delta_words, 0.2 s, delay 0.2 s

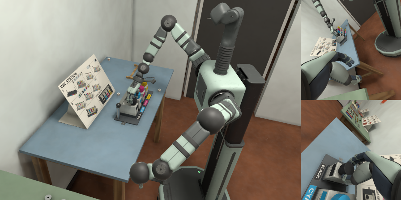R -38 922 1236, 0 100 0, -61 0 -79, 31, tips 12 17 104, 20 61 106, 5 61 105, -8 36 47. L 19 853 617, 0 100 0, 8 0 -100, 39, tips 13 -14 105, 20 -65 105, 5 -65 105, -8 -34 56. Base. Camera 1864, 4 59 80, 100 -7 0

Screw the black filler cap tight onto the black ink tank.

R down 1 cw 43 close 15t502514497i499493499m500492498r500500500 L right 0 close 1t500500500i500500500m500500500r500500500 B500500500
